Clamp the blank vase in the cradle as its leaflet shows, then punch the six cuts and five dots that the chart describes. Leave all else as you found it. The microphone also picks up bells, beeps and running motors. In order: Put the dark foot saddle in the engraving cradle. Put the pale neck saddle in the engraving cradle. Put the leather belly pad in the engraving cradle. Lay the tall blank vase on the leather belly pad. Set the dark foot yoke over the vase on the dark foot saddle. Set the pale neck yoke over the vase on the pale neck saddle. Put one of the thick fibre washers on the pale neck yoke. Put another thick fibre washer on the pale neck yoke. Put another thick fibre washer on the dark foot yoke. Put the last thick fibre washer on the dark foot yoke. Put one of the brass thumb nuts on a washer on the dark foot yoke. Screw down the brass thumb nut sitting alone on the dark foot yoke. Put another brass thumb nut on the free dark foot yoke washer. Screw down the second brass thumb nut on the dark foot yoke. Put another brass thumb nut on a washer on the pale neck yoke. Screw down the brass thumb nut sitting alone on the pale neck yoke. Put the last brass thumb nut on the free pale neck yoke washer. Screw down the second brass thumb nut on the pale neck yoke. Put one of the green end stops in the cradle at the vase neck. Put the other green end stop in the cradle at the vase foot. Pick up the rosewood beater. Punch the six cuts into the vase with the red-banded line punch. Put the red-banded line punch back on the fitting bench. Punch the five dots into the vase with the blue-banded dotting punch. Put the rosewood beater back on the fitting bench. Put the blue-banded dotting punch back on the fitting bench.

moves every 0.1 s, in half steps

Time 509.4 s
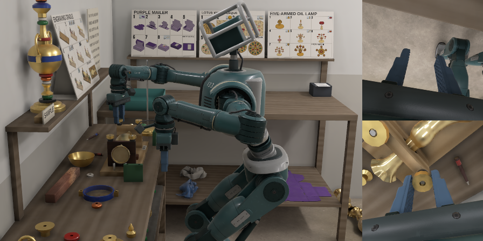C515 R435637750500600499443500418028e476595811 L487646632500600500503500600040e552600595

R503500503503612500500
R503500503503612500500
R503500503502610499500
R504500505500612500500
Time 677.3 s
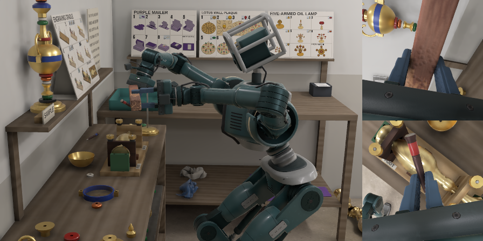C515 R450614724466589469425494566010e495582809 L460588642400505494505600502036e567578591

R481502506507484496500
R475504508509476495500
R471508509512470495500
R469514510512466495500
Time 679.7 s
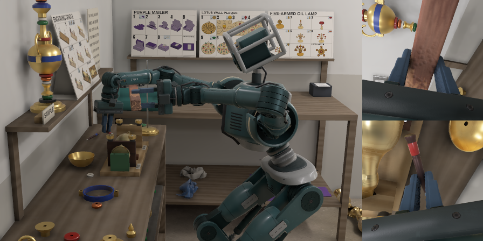C515 R422643730487599496416487448010e482595786 L460588642400505494505600502036e567579591

R473538505511464509500
R471536504512464511500
R473536502510464512500
R471536504510464512500
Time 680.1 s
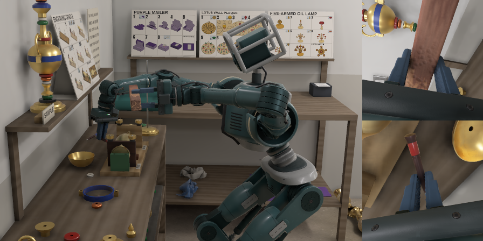C515 R416651731480598500434486426010e480598784 L460588642400505494505600502036e567579591

R473536505511464509500
R471534506509462508500
R474530509507462505500
R473530515504462502500
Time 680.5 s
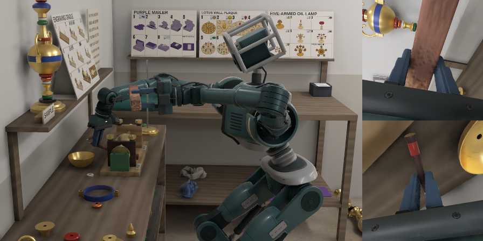C515 R410659732474597500457489411010e480602783 L460588642400505494505600502036e567579591

R473526515504462499500
R478524514503466497500
R481518511503472497500
R479514513504484499500
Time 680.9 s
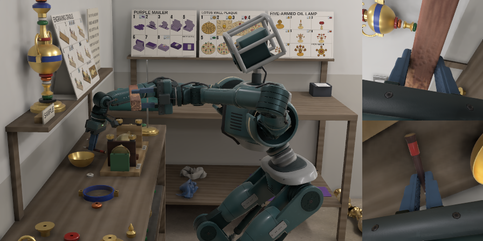C515 R406664735476597497479492403010e479606782 L460588642400505494505600502036e567579591

R479510513509492498500
R485514510510498497500
R493518504512500495500
R498522501
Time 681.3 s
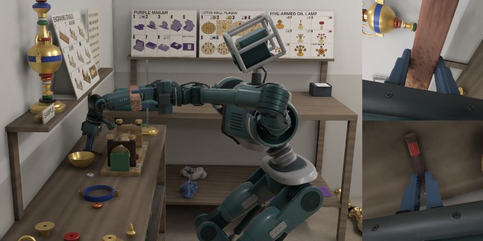C515 R402667737479598502482498402010e478609775 L460588642400505494505600502036e567579591

R500522500
R500518503
hold
hold
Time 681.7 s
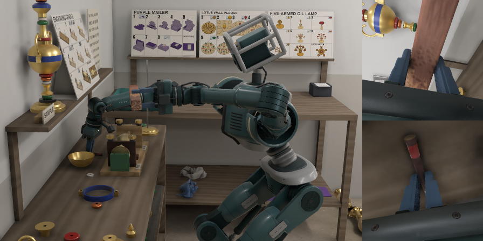C515 R402670737479598503482500402010e478610774 L460588642400505494505600502036e567579591

R500504500500500500517
R500500500
R506488498494500502500
R513472491487502506500
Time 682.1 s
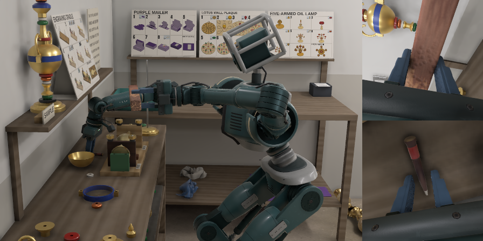C515 R403668737478598501482497402027e478609776 L460588642400505494505600502036e567579591

R522464489487514506500
R528466481491526505500
R529472478494534505500e505468515
R530474482495538504519e503474510
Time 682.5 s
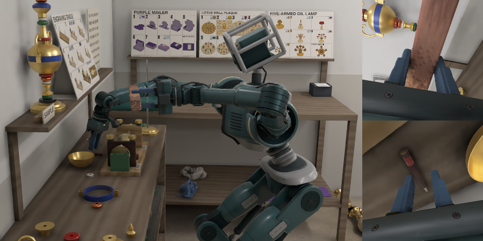C515 R409662733474597499464490407027e479604783 L460588642400505494505600502036e567578591

R528474489496540501500e504476505
R526474493496540498500
R526470499497540497500 L500498500
R527468503499538496500
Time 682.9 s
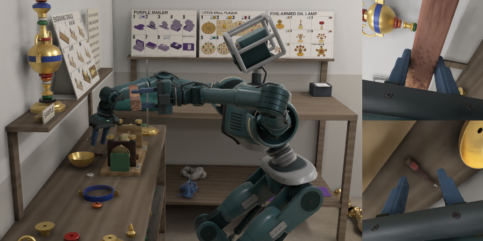C515 R414656732475597504439488421046e480600784 L460588642400505494505600502036e567579591

R525468508499538496500
R525468508499538496500
R524468506497538497500
R524468506497540497500
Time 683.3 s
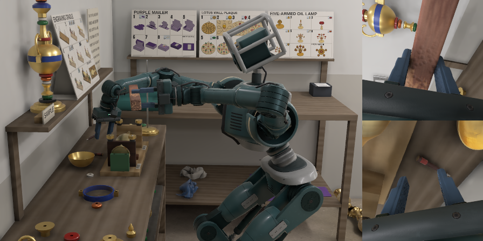C515 R419649734480598509420489441046e481596784 L460588642400505494505600502036e567578591

R525468508498540494500
R525468508498538494500
R526468506497538497500
R526468506497540497500
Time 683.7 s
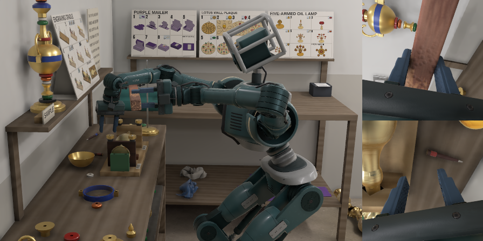C515 R425642735486598512406491466046e482592785 L460588642400505494505600502036e567578591

R524468506497540497500
R524470506497538497500
R524468506496538498500
R525468505496538498500
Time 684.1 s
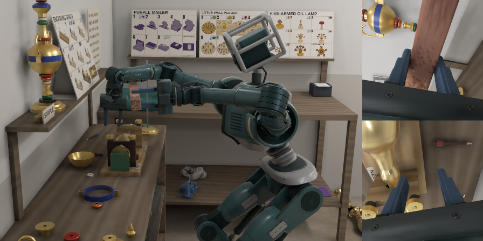C515 R430636736491599513400492494046e483589786 L460588642400505494505600502036e567578591

R525468505496540498500
R525468505496538498500
R525468505496538498500
R525468505496538498500
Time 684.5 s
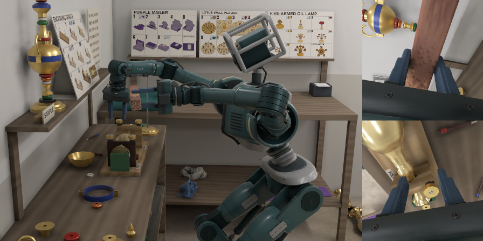C515 R435629737496599511403493522046e485586788 L460588642400505494505600502036e567578591

R524470506496540498500
R522470505496538498500e511480509
R515480503497524500500
R506492500
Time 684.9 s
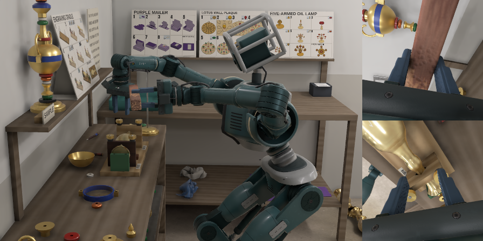C515 R439624738498600510410494542046e487582790 L460588642400505494505600502036e567578591

hold
hold
R510488505497514497500
R519478510495530497500
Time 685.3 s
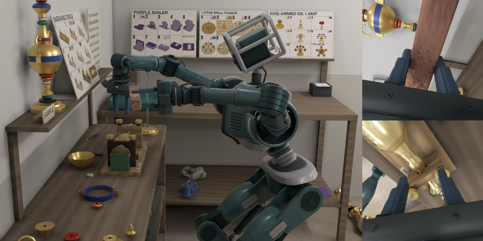C515 R440623739500600509413496548046e487582790 L460588642400505494505600502036e567578591

R520478514494536500500
R516486518497534500500
R513492518497528500500
R510496518497522500500
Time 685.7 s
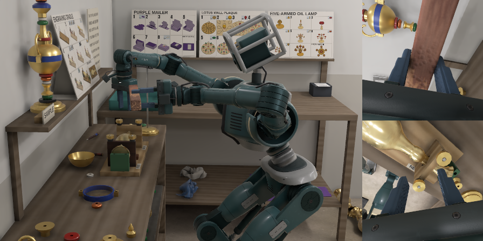C515 R443620742502600505426498567046e489581795 L460588642400505494505600502036e567578591

R507498515498518501500
R506500516498518501500
R508500522497524500500
R511500528497530500500
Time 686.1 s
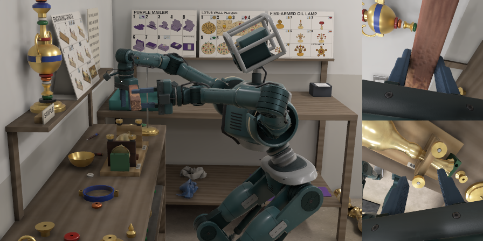C515 R445620746502600503437499578046e491581799 L460588642400505494505600502036e567578591

R514500528497530503500
R512500526497528503500
R508500522498522501500
R506500516499518498500
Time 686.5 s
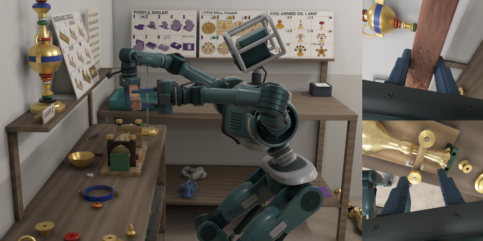C515 R447620751501600502453499588046e493582805 L460588642400505494505600502036e567578591

R506498513497518500500
R507492515497522500500
R507480518497530500500
R507468515496534498500e512486508
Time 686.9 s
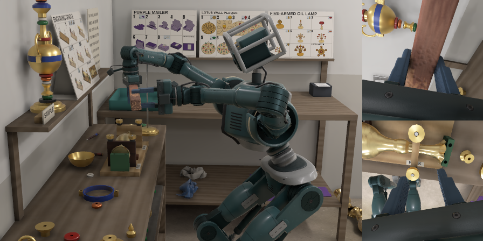C515 R448618754502600499470501595046e495582809 L460588642400505494505600502036e567578591

R505454509495538497500e511480501
R504444505495538494500e508474491
R507442502495538494500
R511446501493538495500
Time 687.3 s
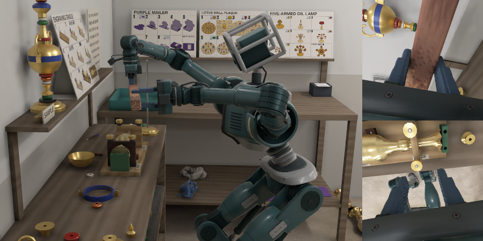C515 R449606755505600494497506600046e497577808 L460588642400505494505600502036e567578591

R522456505492538494500
R533468508492536494500
R544482512493536495500
R553490515492536497500
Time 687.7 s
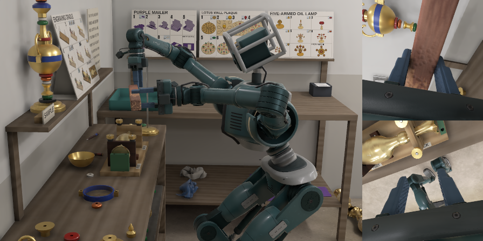C515 R457600757506599487524511596046e501576812 L460588642400505494505600502036e567578591

R553496515492534497500
R546498513492528497500
R531500508495520497500
R520500504497512497500
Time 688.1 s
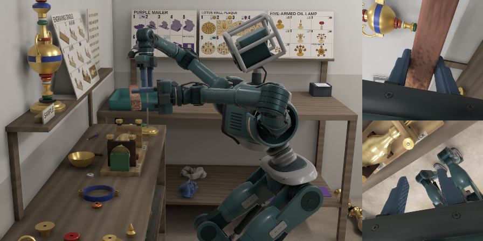C515 R465600760504598481541515590046e507579820 L460588642400505494505600502036e567578591

R510500502
hold
R501500502500500500500
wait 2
B501497500
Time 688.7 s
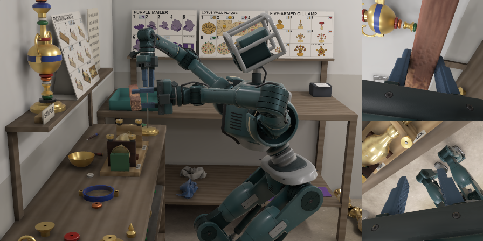C515 R466600760505598481542515589046e508579821 L460588642400505494505600502036e567578591

B502492500
R498500501 B503486500
B503481500
B504476499
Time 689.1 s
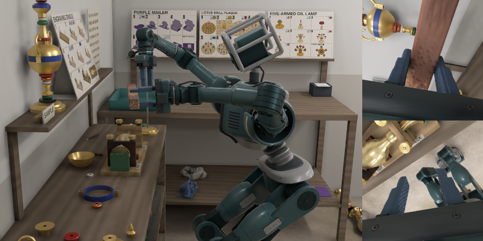C515 R464600764505598481542515589046e506579826 L458588646400505494505600502036e564578596

B506471499
B507467499
B507465500
B507464500
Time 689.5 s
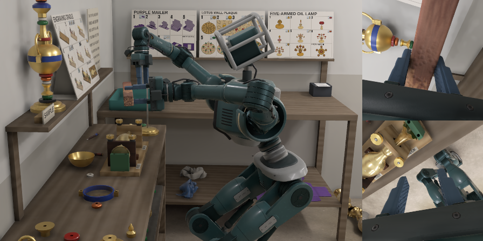C515 R458600777505598481543515589046e500579838 L452588659400505494505600502036e558578608

B507463500
B508462499
B507463499
B507465499
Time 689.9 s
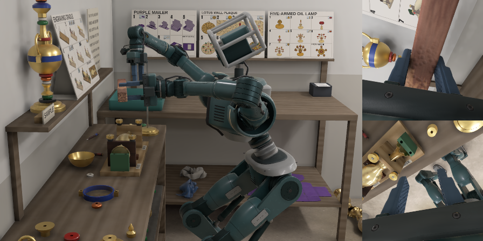C515 R451600791505598481543515589046e494579853 L445588673400505494505600502036e551578622

B506469500
B506472500
B505477500
B504482500
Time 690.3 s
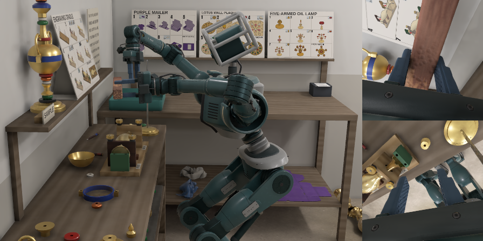C515 R446600803505598481543515589046e489579864 L440588685400505494505600502036e546578633

B502488500
B501493500
hold
hold
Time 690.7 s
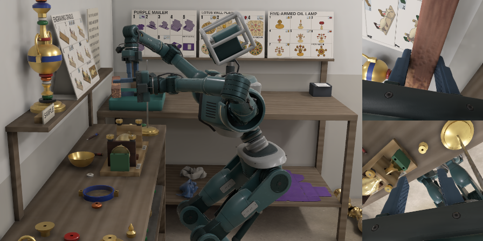C515 R445600806505598481543515589046e487579867 L438588688400505494505600502036e545578637

hold
hold
hold
R494510500498506501500
R486522499496514501500
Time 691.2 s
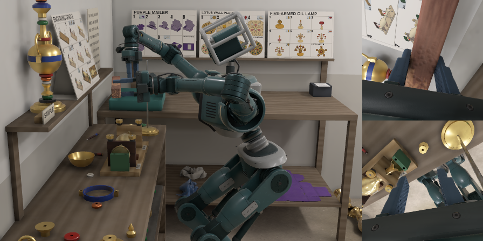C515 R445601806504598480544516588046e487579867 L438588688400505494505600502036e545578636

R479534500494524500500
R470544499493530501500
R466552500491534502500
R465554499491536502500
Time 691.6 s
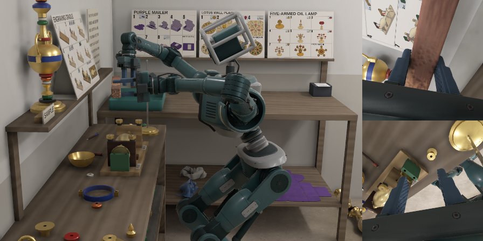C515 R439609805499597475560520577046e487583870 L438588688400505494505600502036e545578636

R463556500491538502500
R463554500490538503500
R463556500490538503500
R463554500490538503500
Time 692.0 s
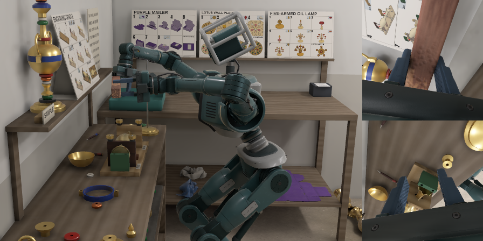C515 R431621805490595470579526556046e488589873 L438588688400505494505600502036e545578636

R462556501493538504500
R462554501491538505500e502512506
R463554500492538507500
R462552501492538507500
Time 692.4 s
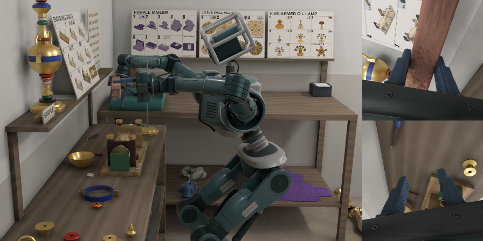C515 R423632805479593469590531531046e488592874 L438588688400505494505600502036e545578636

R462556501492538507500
R462556501492538507500
R463554503494536508500
R463554503494536508500
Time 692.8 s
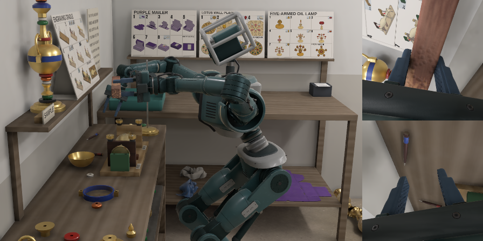C515 R415644806466590472593536504046e487595874 L438588688400505494505600502036e545578636

R461554504494538508500
R463552503494538508500
R467546505495532507500
R474538504495526507500
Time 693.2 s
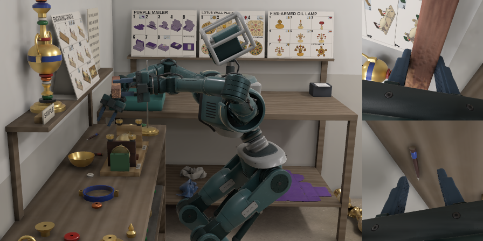C515 R407655806455587478589540479046e483597872 L438588688400505494505600502036e545578636

R481528503497520505500
R489518502497512503500
R493508501498506501500
hold
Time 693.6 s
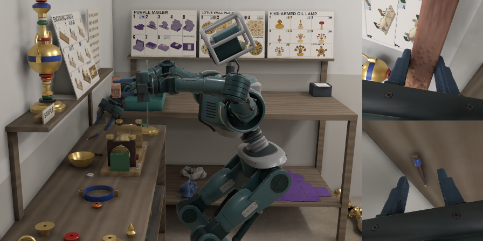C515 R404659807451585481585542469046e482598871 L438588688400505494505600502036e545578636

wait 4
R502498499
hold
hold
hold
R488508492499502493481
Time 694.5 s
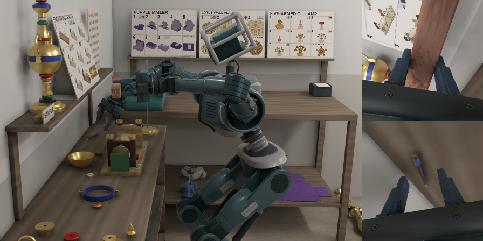C515 R404659806451585481585542468046e482598870 L438588688400505494505600502036e545578636

R476518484498504486500
R466528476499506477500
R463532476498506470500
R470530481497504466500
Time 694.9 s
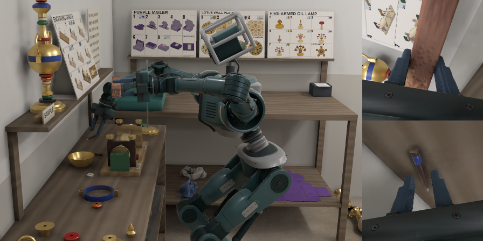C515 R397665802467593482590525465027e473598861 L438588688400505494505600502036e545578636

R482526489498502464500
R493518495498500467500
R497514497499500472500
R500512500500500479500
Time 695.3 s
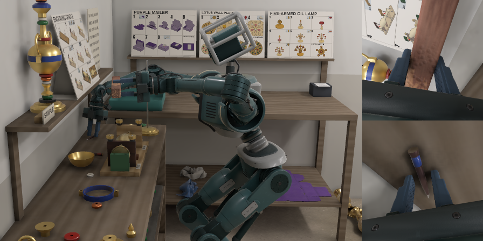C515 R395669801489597481593504464027e466602850 L438588688400505494505600502036e545578636

R502510499500500487500
hold
hold
hold
R498500501500500500473
